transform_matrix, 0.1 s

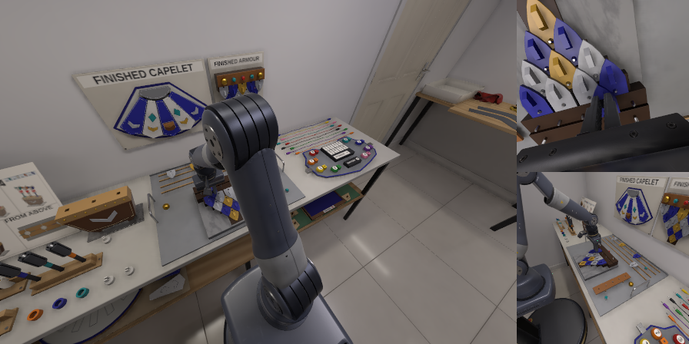R 506 70 81, 12 0 -99, 1 100 0, 7. Base. Camera 12 115 675, 61 -33 -72, -48 -88 0
matrix: -0.992 0.010 0.123 0.506 0.010 1.000 0.002 0.070 -0.123 0.004 -0.992 0.081; gripper: 0.007
base: 0.000 0.000 0.000

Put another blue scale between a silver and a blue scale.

matrix: -0.992 0.010 0.123 0.507 0.010 1.000 0.002 0.070 -0.123 0.004 -0.992 0.079; gripper: 0.021
